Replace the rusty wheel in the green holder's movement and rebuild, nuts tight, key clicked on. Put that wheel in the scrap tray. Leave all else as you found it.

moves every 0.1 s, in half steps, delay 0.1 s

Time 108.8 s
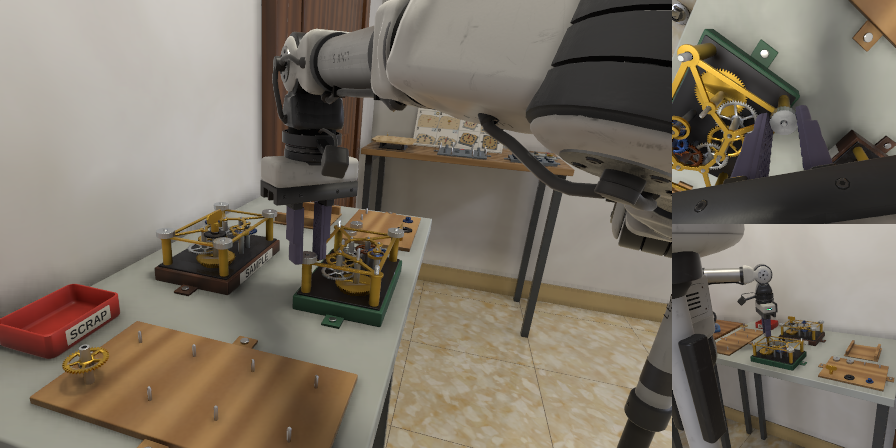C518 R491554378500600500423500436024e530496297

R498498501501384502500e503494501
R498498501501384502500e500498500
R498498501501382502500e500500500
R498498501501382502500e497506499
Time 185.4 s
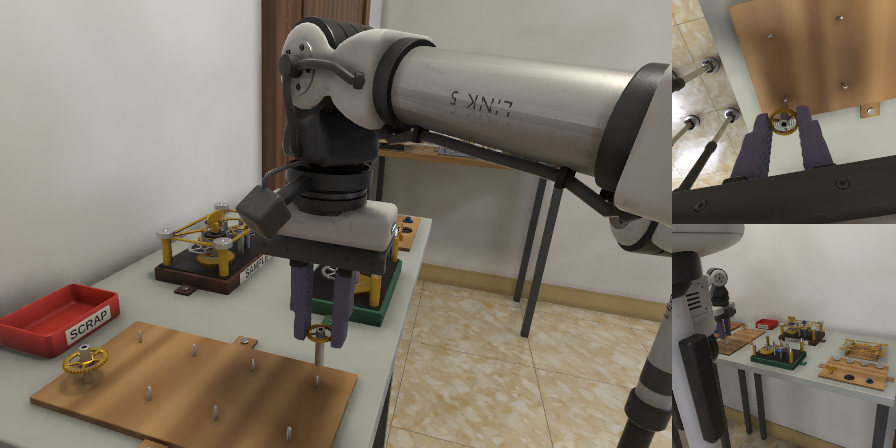C518 R497556337500600500404500528024e561509275

R500512500
R500512500
R500510500
R500510500
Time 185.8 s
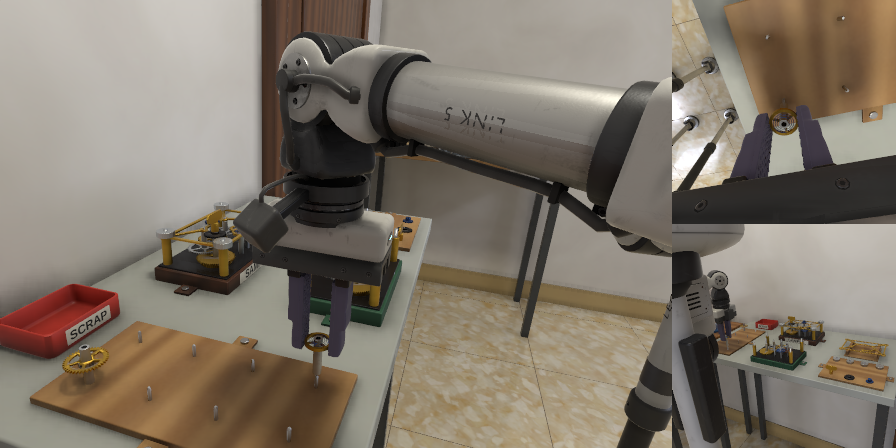C518 R496558337500600500404500528024e561510275

R500512500
R500512500
R500512500
R500512500
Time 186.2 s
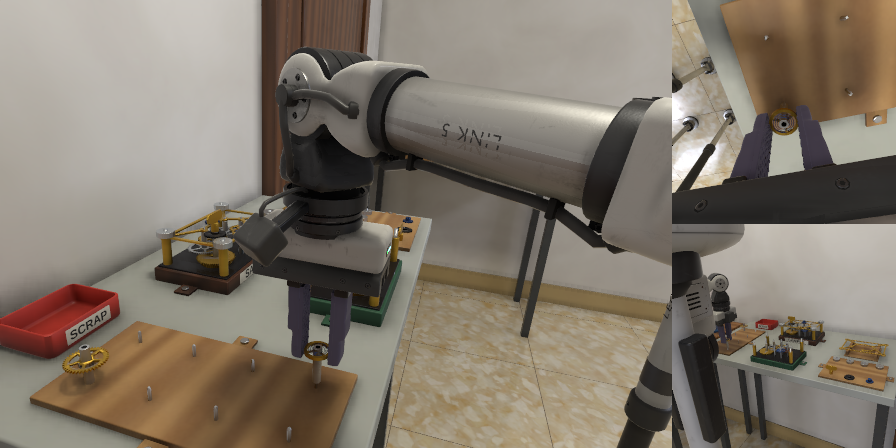C518 R496561337500600500404500528024e561511275

R500510500
R500506500
hold
hold
R500502500500500500509
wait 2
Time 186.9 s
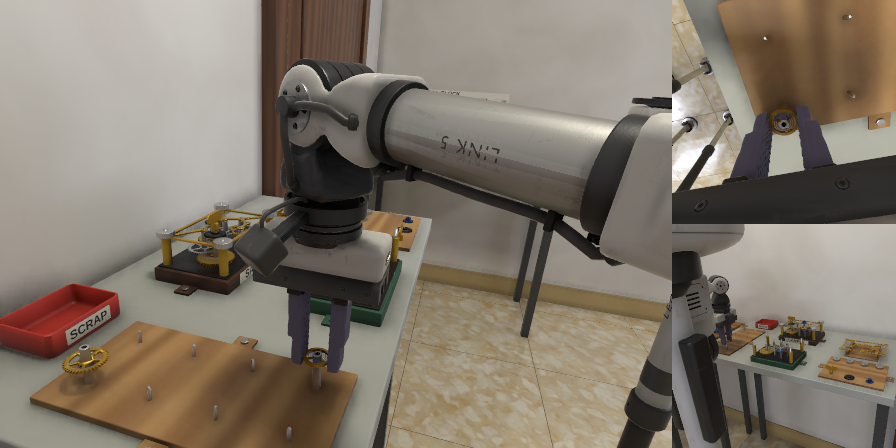C518 R496562337500600500404500528024e561512274

hold
hold
hold
R500492500
